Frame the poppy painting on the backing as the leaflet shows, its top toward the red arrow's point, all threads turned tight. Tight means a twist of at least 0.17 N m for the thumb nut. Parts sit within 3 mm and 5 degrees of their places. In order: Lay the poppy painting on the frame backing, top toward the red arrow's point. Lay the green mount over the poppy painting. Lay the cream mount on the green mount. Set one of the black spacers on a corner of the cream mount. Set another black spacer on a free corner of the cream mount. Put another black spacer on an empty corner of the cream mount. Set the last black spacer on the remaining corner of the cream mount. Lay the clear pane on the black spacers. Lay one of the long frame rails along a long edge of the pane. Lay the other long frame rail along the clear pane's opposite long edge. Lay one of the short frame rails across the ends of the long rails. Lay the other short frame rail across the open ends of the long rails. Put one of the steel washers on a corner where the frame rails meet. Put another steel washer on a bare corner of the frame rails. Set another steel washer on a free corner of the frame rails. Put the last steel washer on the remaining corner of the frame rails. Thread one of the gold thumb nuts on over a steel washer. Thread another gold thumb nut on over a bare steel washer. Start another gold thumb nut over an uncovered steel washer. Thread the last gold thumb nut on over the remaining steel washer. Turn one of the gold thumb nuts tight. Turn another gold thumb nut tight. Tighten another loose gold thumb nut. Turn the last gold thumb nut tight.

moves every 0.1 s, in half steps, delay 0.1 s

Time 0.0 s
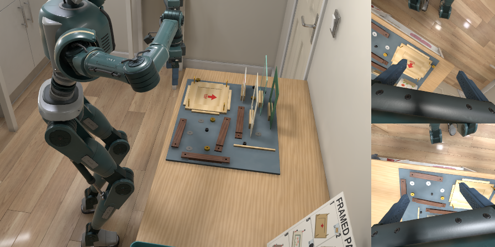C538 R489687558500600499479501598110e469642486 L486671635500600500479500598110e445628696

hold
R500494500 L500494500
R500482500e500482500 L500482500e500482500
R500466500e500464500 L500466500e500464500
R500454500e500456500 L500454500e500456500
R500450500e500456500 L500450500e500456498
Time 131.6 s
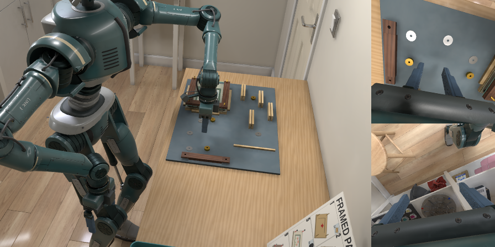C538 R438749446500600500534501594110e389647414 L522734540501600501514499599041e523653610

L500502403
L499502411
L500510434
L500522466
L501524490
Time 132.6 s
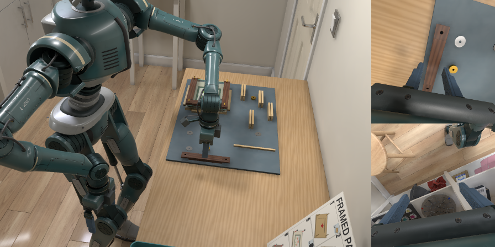C538 R438749446500600500534500594110e389647414 L522739514499600500514500599041e522659584

L502516502
L502532502500498498500
L500534502
L500526500
L500518500
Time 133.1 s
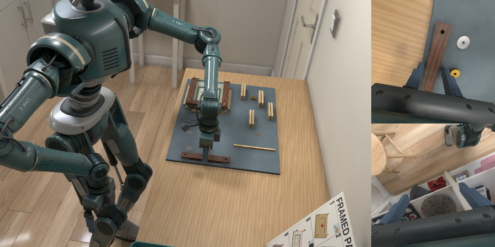C538 R438749446500600500534500594110e389647414 L522745514500600500513500599041e521662584

L500510500
hold
L500502500
L500500500500500500460
hold
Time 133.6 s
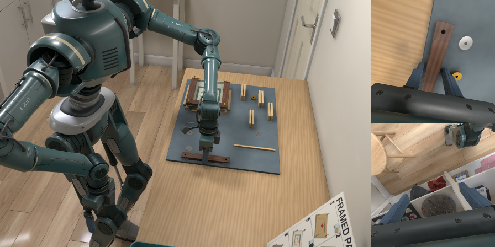C538 R438749446500600500534500594110e389647414 L522747514500600500513500599041e520663583

hold
hold
L500498500
L501482504
L502464512
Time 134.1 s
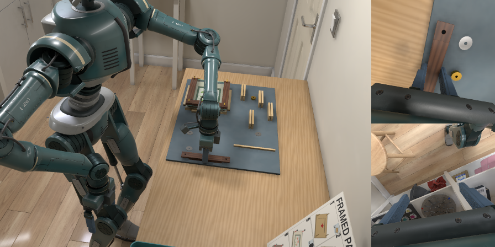C538 R438749446500600500534500594110e389647414 L522747514500600500513500599027e520663583

L503456540
L505458572
L510470594
L509484604
L509488606
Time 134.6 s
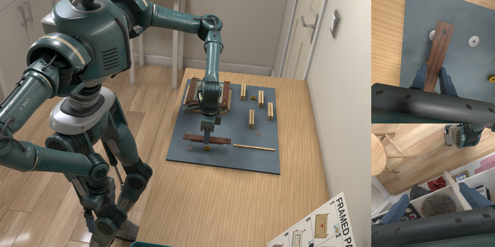C538 R438749446500600500534500594110e389647414 L524737531501600499513501599027e523656599

L509490606
L509490606
L509488606e470474597
L510488608
L509488606
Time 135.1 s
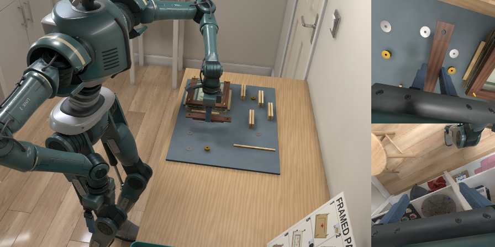C538 R438749446500600500534500594110e389647414 L526734561501600500513500599027e518650627

L509490606
L509488606
L509488606
L509488604
L512490607500500500500
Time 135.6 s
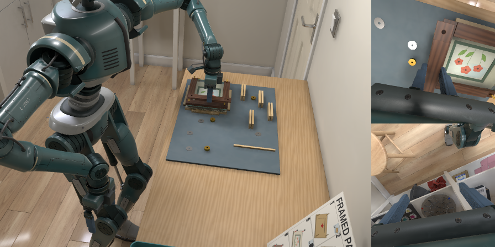C538 R438749446500600500534500594110e389647414 L529730591500600500513500599027e502646651

L511490605
L509488604
L509488606
L511488605
L511492603
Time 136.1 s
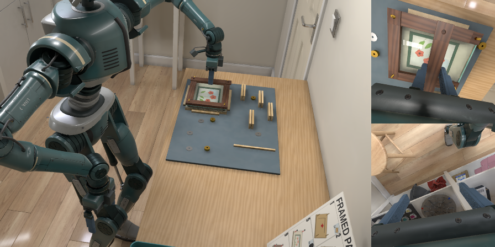C538 R438749446500600500534500594110e389647414 L531727620500600500513500599027e481644666

L509506590
L507520572500502498500
L505528540
L502532512
L500526500
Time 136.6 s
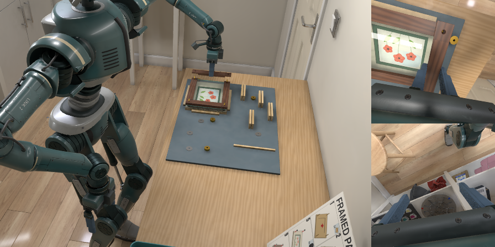C538 R438749446500600500534500594110e389647414 L533731639501600500514500599027e472643670

L500516500
L500506500
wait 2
L500500498
L500502500496498502500
L498504500492498503500
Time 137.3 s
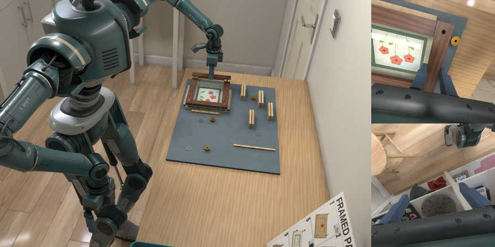C538 R438749446500600500534500594110e389647414 L533734639501600500514500599027e474643669

L498504500492500501500
L498504500494500501500
L500508500
L500510500
L500510502
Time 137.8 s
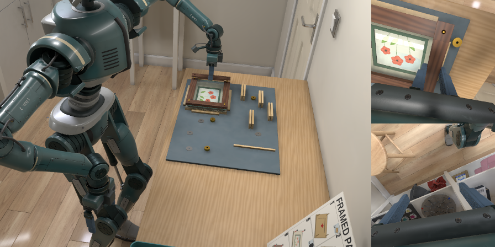C538 R438749446500600500534500594110e389647414 L532736639499600494514506599027e474643669

L500510502
L500510502
L500510502
L500508502
L500508502504500499500
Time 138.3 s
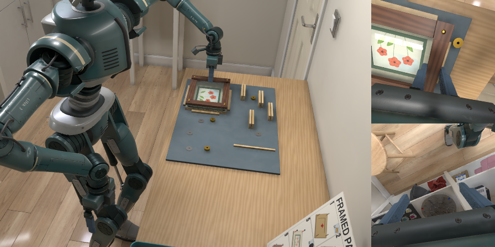C538 R438749446500600500534500594110e389647414 L532738639499600494514506599027e475643669

L500508500508500499500
L500506500508500499500
L500504500506500499500
L500504500506500499500
L500502500
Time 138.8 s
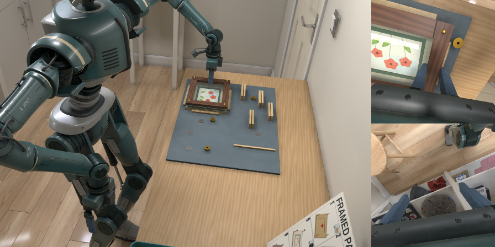C538 R438749446500600500534500594110e389647414 L532740639500600500514500599027e477644668

hold
hold
L500502500500500500510
L500502500500500500508
hold
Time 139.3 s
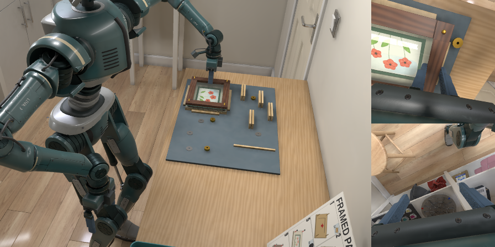C538 R438749446500600500534500594110e389647414 L532740639500600501514499599031e477644668

hold
L500490498
L499476496
L496466480500498500503
L490464453500496500500
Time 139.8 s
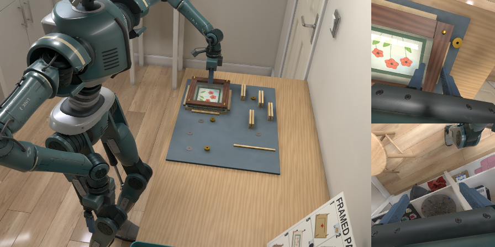C538 R438749446500600500534500594110e389647414 L532738639500600501514499599035e476644668

L487472425500496500500
L483488409500496500500
L480500406498496500500
L482502406498494502500e553502475
L482502406500494502500e562502466
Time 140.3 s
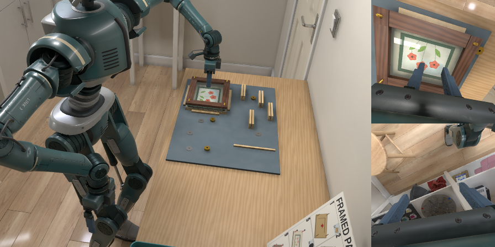C538 R438749446500600500534500594110e389647414 L529732619500600501510499599038e481644666

L482500404500496500500e562502462
L480502404500494500500
L480502402500494500500
L480502404498494500500
L482500406
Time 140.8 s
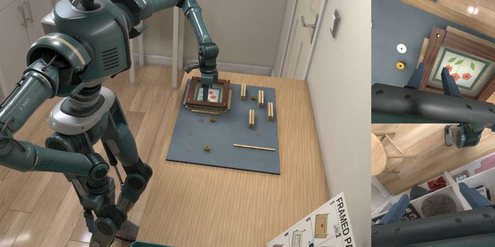C538 R438749446500600500534500594110e389647414 L524733592500600501505499600038e499646654

L486510419500496500500
L488526439500496500500e542514446
L494536465
L498532486
L500524498
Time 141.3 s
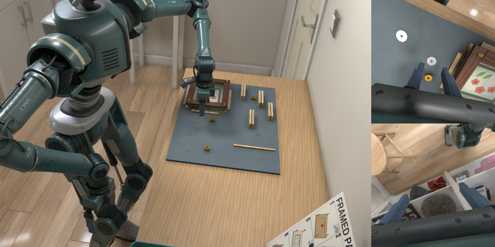C538 R438749446500600500534500594110e389647414 L520738572500600500501500600038e511650639

L500516500
L500510502
hold
L500500500
hold
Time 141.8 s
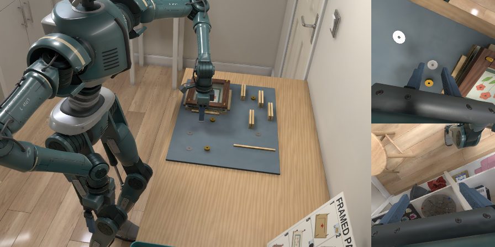C538 R438749446500600500534500594110e389647414 L520742572500600500501500600038e512652638

hold
L500512500
L500526500
L500528498
L502520498
L500514500
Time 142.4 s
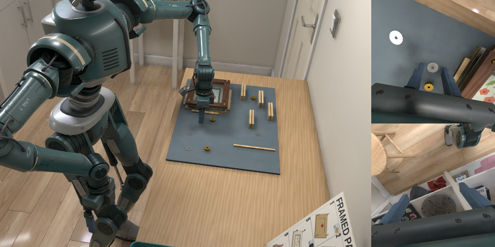C538 R438749446500600500534500594110e389647414 L520746572500600500501500600038e512654637

L500508500
hold
L500504500
L500504500498500500462
hold
hold
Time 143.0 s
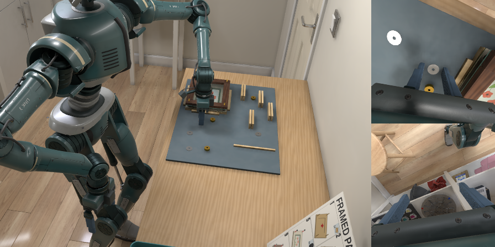C538 R438749446500600500534500594110e389647414 L520748572500600500501500600038e512655636

hold
L500504498500500500500
hold
L500500502
L500486502
